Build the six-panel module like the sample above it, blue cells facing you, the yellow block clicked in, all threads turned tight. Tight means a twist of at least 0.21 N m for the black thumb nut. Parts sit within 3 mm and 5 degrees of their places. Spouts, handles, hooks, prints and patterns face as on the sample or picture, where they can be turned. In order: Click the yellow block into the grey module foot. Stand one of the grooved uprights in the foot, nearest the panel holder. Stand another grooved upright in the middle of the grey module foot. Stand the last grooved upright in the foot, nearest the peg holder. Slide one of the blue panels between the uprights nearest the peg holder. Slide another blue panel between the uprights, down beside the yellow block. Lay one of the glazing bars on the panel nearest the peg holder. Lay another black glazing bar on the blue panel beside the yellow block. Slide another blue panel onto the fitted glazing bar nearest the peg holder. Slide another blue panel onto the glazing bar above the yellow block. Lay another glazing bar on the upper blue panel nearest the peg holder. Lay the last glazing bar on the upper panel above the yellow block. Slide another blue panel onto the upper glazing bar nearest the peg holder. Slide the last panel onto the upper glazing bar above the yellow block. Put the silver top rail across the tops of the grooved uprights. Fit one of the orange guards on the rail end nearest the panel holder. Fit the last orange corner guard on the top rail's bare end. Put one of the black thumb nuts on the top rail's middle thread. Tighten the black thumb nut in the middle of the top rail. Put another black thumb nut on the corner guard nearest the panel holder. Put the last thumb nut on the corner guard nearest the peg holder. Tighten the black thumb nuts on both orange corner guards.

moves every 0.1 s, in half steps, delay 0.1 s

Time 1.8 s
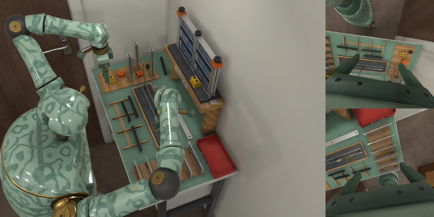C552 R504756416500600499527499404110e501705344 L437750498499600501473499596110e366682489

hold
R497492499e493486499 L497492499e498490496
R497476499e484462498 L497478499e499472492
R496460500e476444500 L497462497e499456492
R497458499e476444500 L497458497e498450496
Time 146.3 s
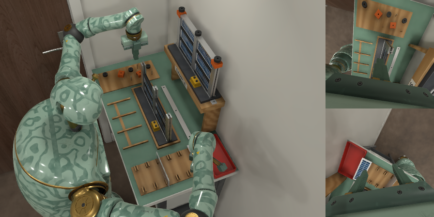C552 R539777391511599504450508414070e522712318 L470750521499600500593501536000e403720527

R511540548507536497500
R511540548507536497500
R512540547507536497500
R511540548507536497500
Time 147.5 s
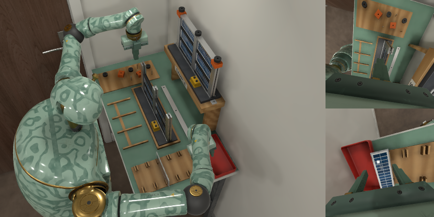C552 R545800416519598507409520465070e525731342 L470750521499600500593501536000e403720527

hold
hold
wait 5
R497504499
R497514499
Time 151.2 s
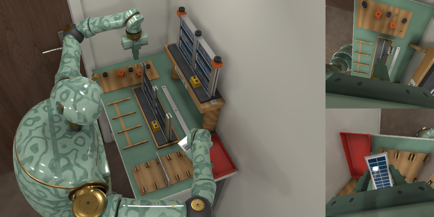C552 R537791413508597522427521435055e525728329 L470750521499600500593501536000e403720527

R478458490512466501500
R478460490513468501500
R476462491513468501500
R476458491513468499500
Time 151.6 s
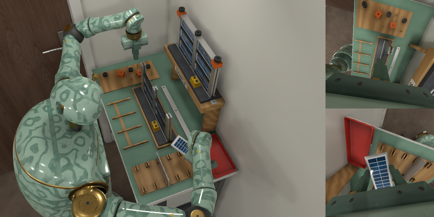C552 R533783411501595532444527422055e524726321 L470750521499600500593501536000e403720527

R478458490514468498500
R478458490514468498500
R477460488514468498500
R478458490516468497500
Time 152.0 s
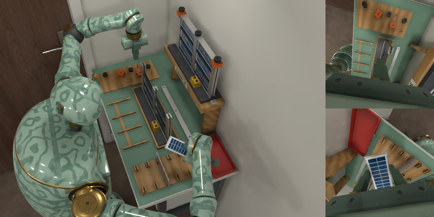C552 R528774409494591541464537414055e523724314 L470750521499600500593501536000e403720527

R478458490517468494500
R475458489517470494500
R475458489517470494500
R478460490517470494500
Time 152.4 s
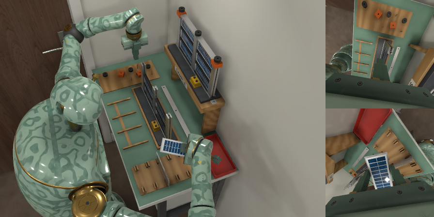C552 R523765407487586550486549414055e520724307 L470750521499600500593501536000e403720527

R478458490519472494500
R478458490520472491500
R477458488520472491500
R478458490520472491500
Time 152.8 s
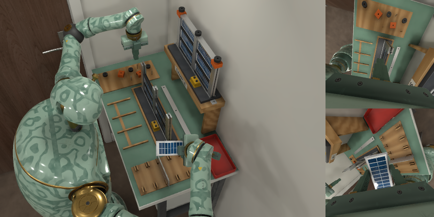C552 R519757405481579559507561421055e518725301 L470750521499600500593501536000e403720527

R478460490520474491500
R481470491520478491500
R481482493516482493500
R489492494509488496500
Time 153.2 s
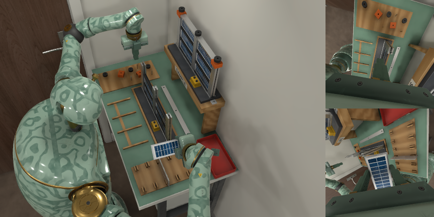C552 R515750403476572565524570433055e516727297 L470750521499600500593501536000e403720527

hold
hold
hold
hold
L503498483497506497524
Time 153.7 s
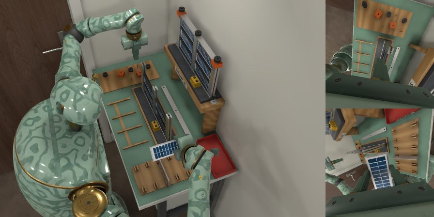C552 R514750403474571566526571434055e516727297 L470750521499600500593501536000e403720527

L510496463493514494500
L516492438491522491500
L521490420489530490500
L524490412488534488500
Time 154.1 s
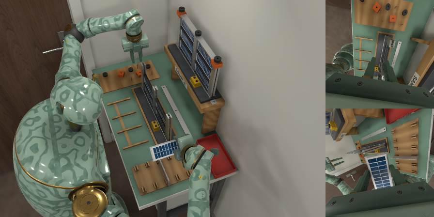C552 R514750403475571566526570434055e516727297 L472749511503600495597498525024e405720527

L523492411487534486500
L523490411486532484500
L522490413486532484500e523492498
L523490411488534483500e525486497
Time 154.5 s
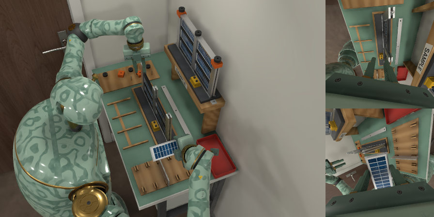C552 R514750403475571566526570434055e516727297 L478748493511598485599489501024e410718527

L523490411489532481500
L524488412489532481500
L524488412489532481500
L524490412491532480500
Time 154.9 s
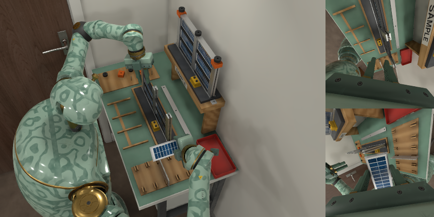C552 R514750403475571566526570434055e516727297 L483745474518595474595476479024e417716526

L523490411490532478500
L523488411492530477500
L522488413492530477500
L524488412493530475500e549492487
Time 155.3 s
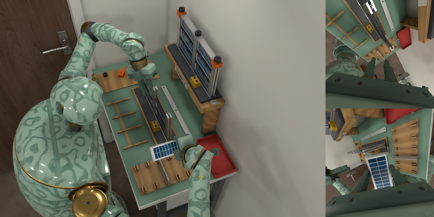C552 R514750403475571566526570434055e516727297 L488743456526590464583461461024e427715524

L524488412493530475500e550490484
L524488412495528474500
L524488412495528474500
L524488412496528471500
